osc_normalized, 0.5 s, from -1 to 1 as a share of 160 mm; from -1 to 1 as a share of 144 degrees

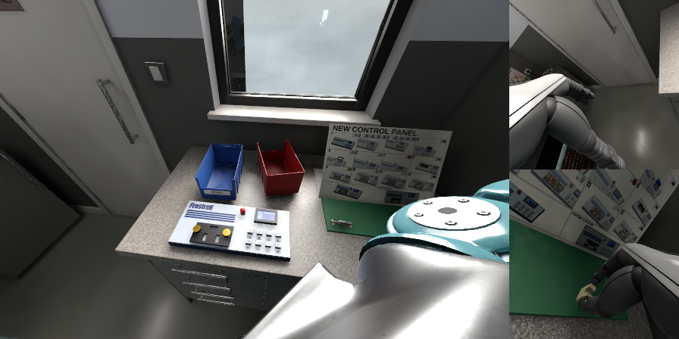R 43 -640 59, 0 0 -100, 30 -95 0, 9, tips 15 30 124, 16 63 125, 6 44 70. L 419 320 352, 0 0 -100, -100 0 0, 96, tips 15 12 123, 21 -106 124, 4 -106 125. Base. Head -37 41. Camera 104 -51 566, 60 -45 -66, -60 -80 0

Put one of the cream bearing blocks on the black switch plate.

[0.478, 0.488, 0.231, 0.034, 0.011, 0.030, 1.00, 0.000, 0.000, 0.000, 0.000, 0.000, 0.000, 0.001, 0.001, -0.021, 0.000, 0.000, 0.000, 0.000, 0.000, 0.000, -1.00, 0.000, 0.000, 0.000, 0.000, 0.000, 0.000, 0.000, 0.000, 0.000, 0.000, 0.000, 0.000, 0.000, 0.000]
